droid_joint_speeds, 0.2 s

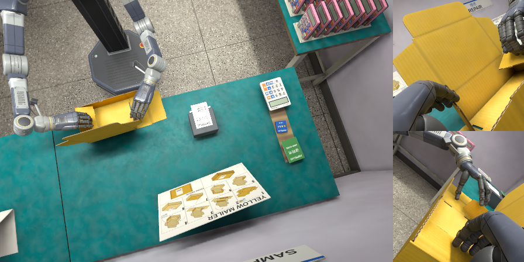R joints 17 71 -42 33 91 -92 -84, 615 -109 848, -1 24 -97, -5 97 24, 43, tips 15 14 124, 21 71 125, 4 73 125, -12 74 122, -28 90 109. L joints 25 26 -18 84 63 -54 -47, 618 141 827, 44 -44 -78, -68 40 -61, 86, tips 12 2 125, 21 -100 126, 3 -99 125, -12 -100 122, -28 -100 105. Torso joints 465. Base. Camera 1005 339 1937, -19 4 -98, 25 97 0

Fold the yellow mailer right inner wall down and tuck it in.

[-0.05, 0.00, -0.16, 0.09, -0.22, 0.08, 0.13, 0.58, 0.002, 0.019, -0.002, 0.000, 0.000, 0.000, 0.000, 0.015, -0.001, 0.000, -0.017, 0.000, 0.000, 0.000, 0.000, 0.00, 0.00, 0.00, 0.00, 0.00, 0.00, 0.00, 0.01, 0.004, 0.005, -0.004, 0.000, 0.000, 0.000, 0.000, 0.000, 0.000, 0.000, 0.000, 0.000, 0.000, 0.000, 0.000, 0.000, 0.000, 0.000, 0.00]
